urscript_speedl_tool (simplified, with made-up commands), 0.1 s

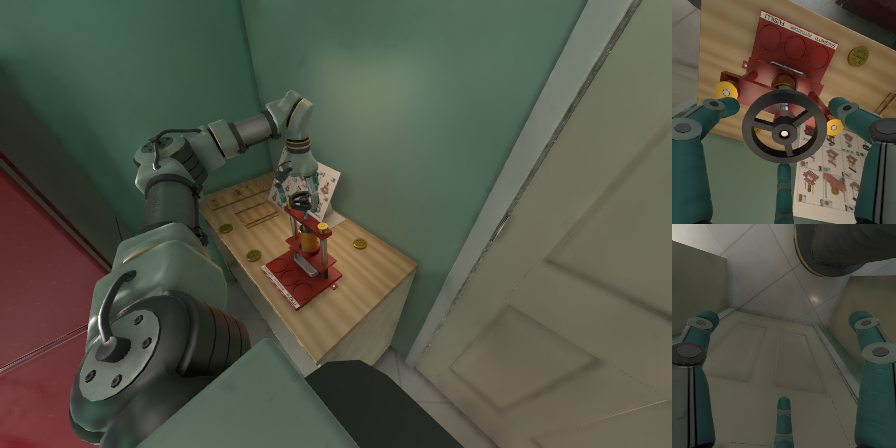R 467 403 -13, 0 100 0, -42 0 91, 142, tips 0 -82 147, 71 41 147, -71 41 147. L -97 371 572, 0 100 0, -100 0 -4, 105, tips 0 61 146, 52 -30 146, -52 -30 146. Base. Head 44 39. Camera 686, 0 64 77, 100 0 0

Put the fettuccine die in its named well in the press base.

right: speedl(in_tool([0.000, 0.000, 0.000, 0.00, 0.00, 0.00]), a=5)
right: rq_move(0)
right: set_thumb([0.000, 0.000, 0.000])
right: set_index([0.000, 0.000, 0.000])
right: set_middle([0.000, 0.000, 0.000])
left: speedl(in_tool([0.130, -0.042, -0.095, 0.00, 0.01, 0.39]), a=5)
left: rq_move(67)
left: set_thumb([0.000, 0.000, 0.000])
left: set_index([0.000, 0.000, 0.000])
left: set_middle([0.000, 0.000, 0.000])
set_base([0.000, 0.000, 0.00])
set_head([0.00, 0.00])
